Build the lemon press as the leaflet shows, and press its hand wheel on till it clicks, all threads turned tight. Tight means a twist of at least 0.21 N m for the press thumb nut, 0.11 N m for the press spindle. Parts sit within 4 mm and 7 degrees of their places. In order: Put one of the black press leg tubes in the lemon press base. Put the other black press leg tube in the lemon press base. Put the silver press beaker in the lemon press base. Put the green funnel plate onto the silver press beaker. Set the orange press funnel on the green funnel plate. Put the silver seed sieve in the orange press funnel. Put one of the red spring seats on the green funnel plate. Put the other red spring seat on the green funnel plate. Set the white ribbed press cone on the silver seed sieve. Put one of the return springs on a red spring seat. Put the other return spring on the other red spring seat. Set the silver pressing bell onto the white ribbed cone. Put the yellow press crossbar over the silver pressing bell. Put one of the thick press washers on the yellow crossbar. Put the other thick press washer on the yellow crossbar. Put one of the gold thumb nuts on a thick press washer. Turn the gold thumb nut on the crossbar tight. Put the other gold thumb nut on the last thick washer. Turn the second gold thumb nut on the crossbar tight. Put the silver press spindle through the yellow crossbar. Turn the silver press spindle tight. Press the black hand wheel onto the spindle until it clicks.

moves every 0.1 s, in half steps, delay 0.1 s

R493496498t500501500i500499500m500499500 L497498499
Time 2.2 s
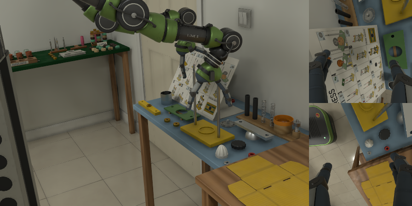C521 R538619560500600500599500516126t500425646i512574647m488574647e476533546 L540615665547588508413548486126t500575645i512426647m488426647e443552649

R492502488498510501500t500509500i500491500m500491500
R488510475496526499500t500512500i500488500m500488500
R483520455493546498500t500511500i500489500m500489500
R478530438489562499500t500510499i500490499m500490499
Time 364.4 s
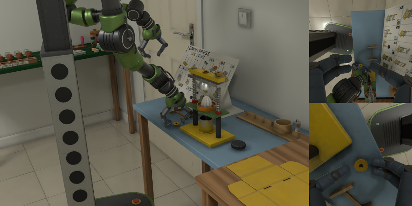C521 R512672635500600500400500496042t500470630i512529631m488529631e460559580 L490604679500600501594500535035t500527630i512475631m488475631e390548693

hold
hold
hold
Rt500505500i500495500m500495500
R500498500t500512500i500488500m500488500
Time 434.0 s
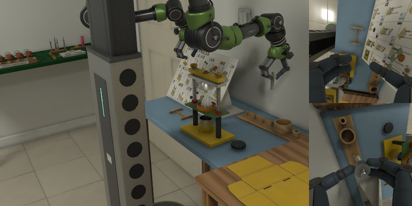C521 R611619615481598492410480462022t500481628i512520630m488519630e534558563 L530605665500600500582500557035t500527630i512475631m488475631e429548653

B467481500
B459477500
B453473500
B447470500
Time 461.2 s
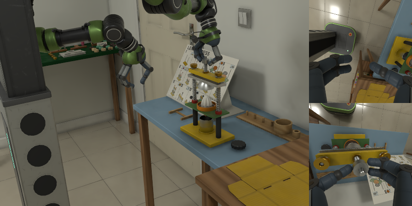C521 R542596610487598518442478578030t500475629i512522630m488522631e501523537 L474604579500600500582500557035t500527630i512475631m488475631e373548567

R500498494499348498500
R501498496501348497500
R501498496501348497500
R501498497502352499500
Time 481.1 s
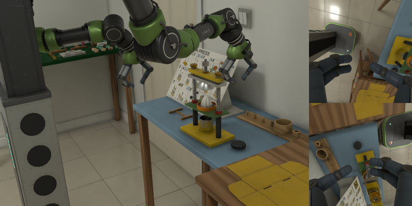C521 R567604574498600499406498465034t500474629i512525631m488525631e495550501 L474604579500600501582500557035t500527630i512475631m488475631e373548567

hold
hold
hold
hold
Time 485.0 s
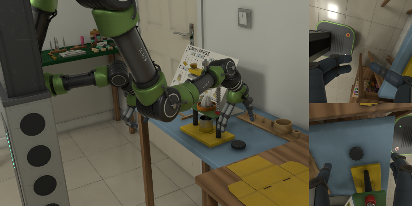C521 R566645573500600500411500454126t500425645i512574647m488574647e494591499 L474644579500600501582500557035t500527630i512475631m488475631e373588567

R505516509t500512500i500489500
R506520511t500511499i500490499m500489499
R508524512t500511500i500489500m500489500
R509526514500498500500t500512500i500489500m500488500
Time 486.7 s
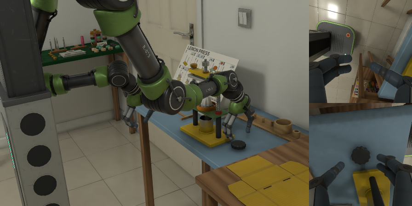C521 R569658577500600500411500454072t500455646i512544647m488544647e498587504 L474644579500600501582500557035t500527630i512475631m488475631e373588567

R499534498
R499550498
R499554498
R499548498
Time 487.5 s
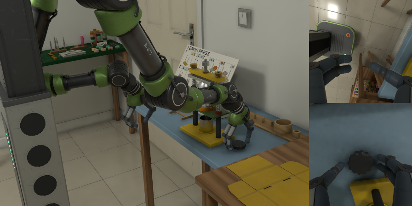C521 R569669577500600500411500454072t500455646i512544647m488544647e500586507 L474644579500600501582500557035t500527630i512475631m488475631e373588567

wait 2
Rt500508500i500492500m500492500
Rt500512500i500488500m500488500
Rt500512500i500488500m500488500
Rt500511500i500489500m500489500
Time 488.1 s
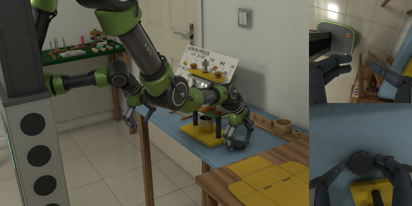C521 R569670577500600500411500454066t500458646i512541647m488541647e500585507 L474644579500600501582500557035t500527630i512475631m488475631e373588567

Rt500512497i500491498m500491498
Rt500528490i500479494m500479494
Rt500542480i500468488m500467488
Rt500541480i500467488m500466488
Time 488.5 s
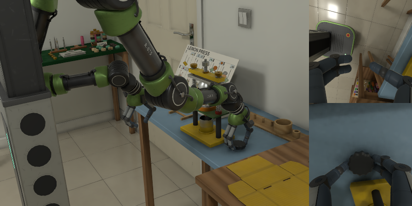C521 R569670577500600500411500454050t500467645i512533647m488533647e500585507 L474644579500600501582500557035t500527630i512475631m488475631e373588567

R499494498t500541480i500464487m500463487
R499486498t500540481
R499472498
R499456498
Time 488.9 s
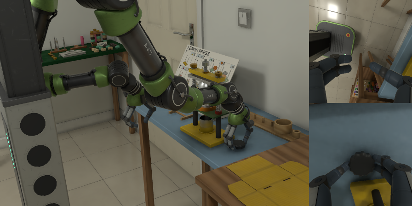C521 R569669577500600500411500454048t500469644i512533647m488534646e500586507 L474644579500600501582500557035t500527630i512475631m488475631e373588567

R499444498
R500438500
R500448500
hold
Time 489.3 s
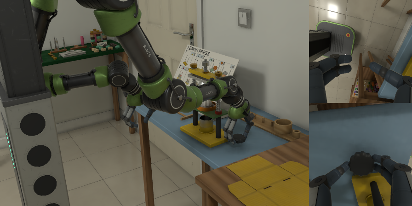C521 R569662577500600500411500454048t500469644i512533647m488534646e498587505 L474644579500600501582500557035t500527630i512475631m488475631e373588567

R497486499
hold
hold
hold
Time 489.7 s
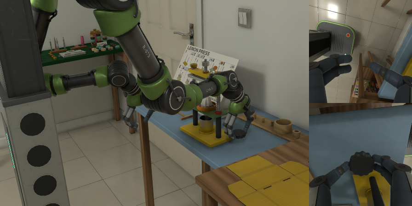C521 R569658577500600500411500454048t500469644i512533647m488534646e498587504 L474644579500600501582500557035t500527630i512475631m488475631e373588567

R497490497
R494478496
R489458491502502499500
R482438489
R474412485
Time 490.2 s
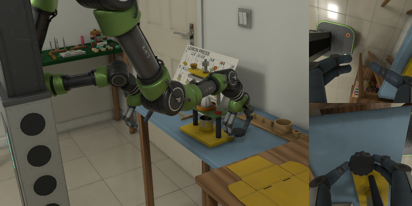C521 R568655577500600500411500454048t500469644i512533647m488534646e497588503 L474644579500600501582500557035t500527630i512475631m488475631e373588567

R465390482501502502500
R460372481501502502500
R456364481501504502500
R455360483
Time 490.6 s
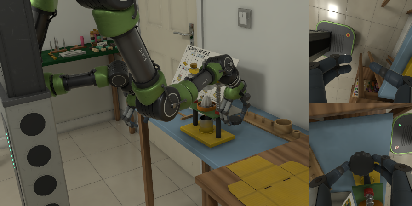C521 R564640574500600501411500455048t500469644i512533647m488534646e493591500 L474644579500600501582500557035t500527630i512475631m488475631e373588567

R451362486
R449362493500502500500
R446362503
R445364518
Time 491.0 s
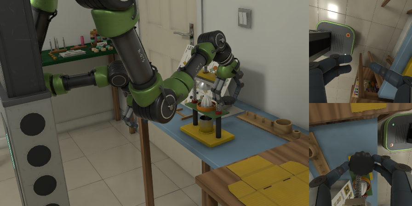C521 R557618572500600502410501456048t500469644i512533647m488534646e491591499 L474644579500600501582500557035t500527630i512475631m488475631e373588567

R445368532498502501500
R446378555
R449390575498500501500
R451406596
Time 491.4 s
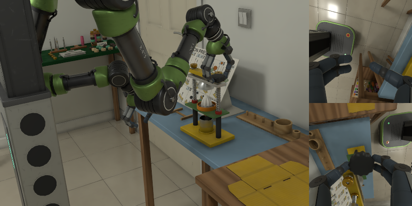C521 R548597577500600501410501457048t500469644i512533647m488534646e493588508 L474644579500600501582500557035t500527630i512475631m488475631e374588567

R454422612
R460438622498498501500
R467452631500496500500
R474466633
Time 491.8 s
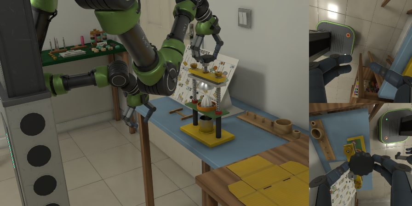C521 R541583594500600500410500457048t500469644i512533647m488534646e494578523 L474644579500600501582500557035t500527630i512475631m488475631e374588567

R480480626502496499500t500540482i500463486m500462486
R488502594
R498520558
R502524525502498499500
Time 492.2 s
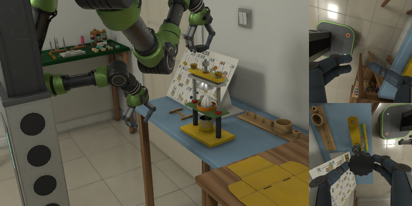C521 R538580612500600500411500455048t500469644i512533647m488534646e494566536 L474644579500600501582500557035t500527630i512475631m488475631e373588567

hold
hold
hold
hold
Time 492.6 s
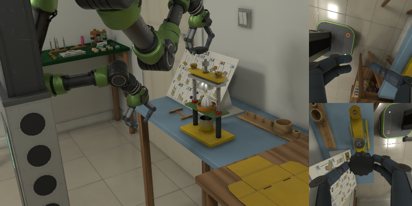C521 R538583618500600500411500454048t500469644i512533647m488534646e494566537 L474644579500600501582500557035t500527630i512475631m488475631e373588567

hold
R511500482499500503500
R520502464
R528504451497500505500
R529506446497500505500
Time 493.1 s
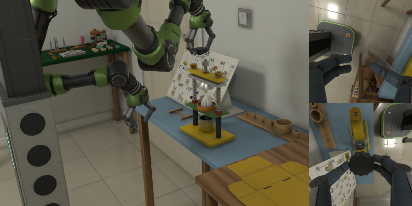C521 R539583616500600500411500454048t500469644i512533647m488534646e495566536 L474644579500600500582500557035t500527630i512475631m488475631e373588567

R522512459
R512514477
R503512491
hold
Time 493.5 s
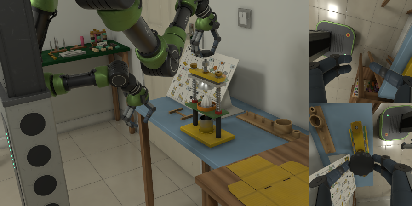C521 R543585610497600499411497454048t500469644i512533647m488534646e497569533 L474644579500600501582500557035t500527630i512475631m488475631e373588567

hold
hold
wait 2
R499500496
R499502496
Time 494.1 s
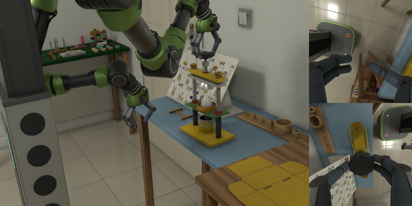C521 R543586609497600499411497454048t500469644i512533647m488534646e497569532 L474644579500600501582500557035t500527630i512475631m488475631e373588567

R499506496
R499508496
R499512496
R499512496
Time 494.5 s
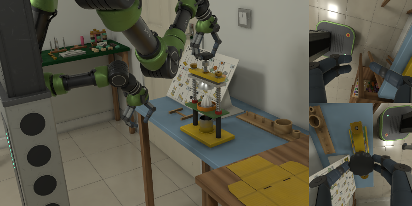C521 R543587609497600499411497454048t500469644i512533647m488534646e497570532 L474644579500600500582500557035t500527630i512475631m488475631e373588567

R499512496
R499508496
hold
Rt500539483
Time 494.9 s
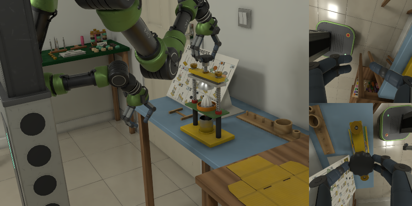C521 R543589609497600499411497454048t500469644i512533647m488534646e496571531 L474644579500600500582500557035t500527630i512475631m488475631e373588567

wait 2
R499502496
R499508496
R499514496
R499520496
R499524496
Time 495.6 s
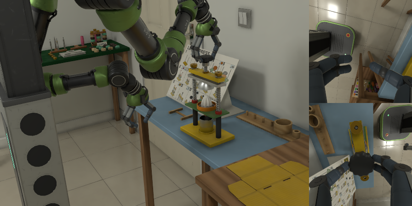C521 R543589609497600499411497454048t500469644i512533646m488534646e496571531 L474644579500600501582500557035t500527630i512475631m488475631e373588567

R499530496
R499532496t500541481i500465488m500464488
R499534496
R499534496
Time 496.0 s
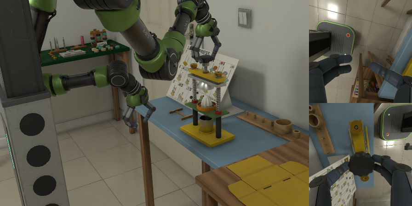C521 R543590609498600500411498454048t500469644i512533646m488534646e496571531 L474644579500600501582500557035t500527630i512475631m488475631e374588567

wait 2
R501504497
R501506496
R499502496
R498500494
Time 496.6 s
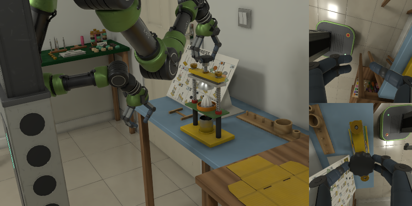C521 R543590609497600499411497454048t500469644i512533646m488534646e496571531 L474644579500600501582500557035t500527630i512475631m488475631e374589567

R498498494
hold
hold
R499498496
R499494496
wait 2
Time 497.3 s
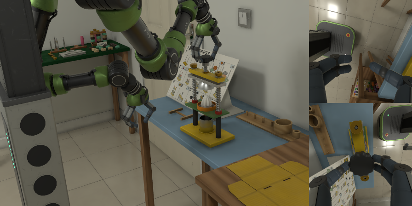C521 R543590609497600499411497454048t500469644i512533646m488534646e496571531 L474644579500600500582500557035t500527630i512475631m488475631e373588567

Rt500532487i500472492m500472492
Rt500511497i500490498m500490498
Rt500499500i500501500m500501500
Rt500498500i500502500m500502500
Rt500498500i500503500m500503500
Rt500497500i500504500m500504500
Rt500490501i500508500m500508500
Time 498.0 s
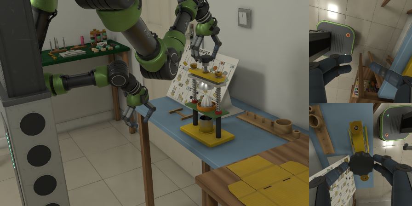C521 R543589609497600499411497454053t500466644i512535647m488536647e496571531 L474644579500600500582500557035t500527630i512475631m488475631e373588567

Rm500506500
Rt500493501i500504500
Rm500501500
hold
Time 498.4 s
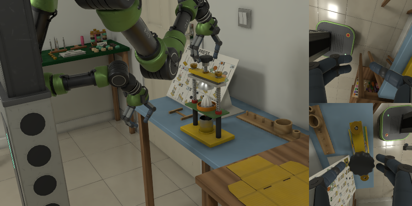C521 R543589609497600499411497454069t500457645i512543647m488543647e496571531 L474644579500600500582500557035t500527630i512475631m488475631e373588567

R499498496
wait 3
R499496496
R499494496
R499480496
R499466492
R500462462502506499500
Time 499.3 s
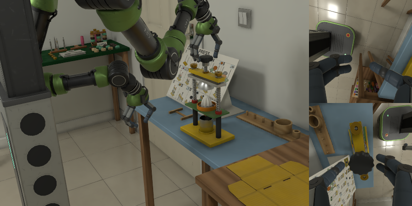C521 R543588609497600499411497454070t500456645i512543647m488543647e496571531 L474644579500600500582500557035t500527630i512475631m488475631e373588567

R501472426502512499500
R496498390501518497500
R491522368499520498500
R483538358499520498500
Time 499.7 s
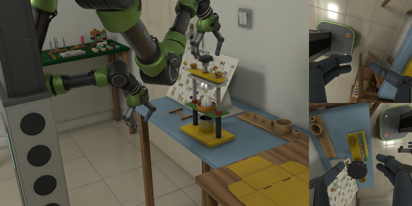C521 R543584598498600500408498460070t500456645i512543647m488543647e496574527 L474644579500600500582500557035t500527630i512475631m488475631e373588567

R477548356500520500500
R473552357500520500500
R470554356498520501500
R470554356498520501500
